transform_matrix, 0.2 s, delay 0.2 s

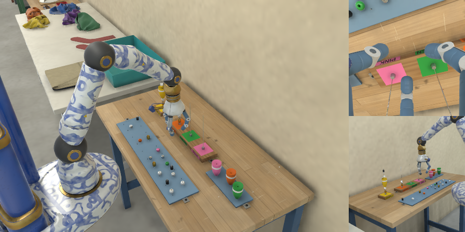R 491 -73 130, 0 0 -100, 91 42 1, 52, tips 0 -34 146, 29 17 147, -29 17 146. Base. Camera -287 -910 979, 56 60 -57, 71 -71 -5
matrix: -0.416 0.909 0.004 0.491 0.909 0.416 0.003 -0.073 0.001 0.005 -1.000 0.130; gripper: 0.052; thumb: 0.000 -0.034 0.146; index: 0.029 0.017 0.147; middle: -0.029 0.017 0.146
base: 0.000 0.000 0.000

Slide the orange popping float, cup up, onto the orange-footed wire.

matrix: -0.302 0.953 -0.001 0.465 0.953 0.302 0.000 -0.171 0.000 -0.001 -1.000 0.121; index: 0.029 0.017 0.146
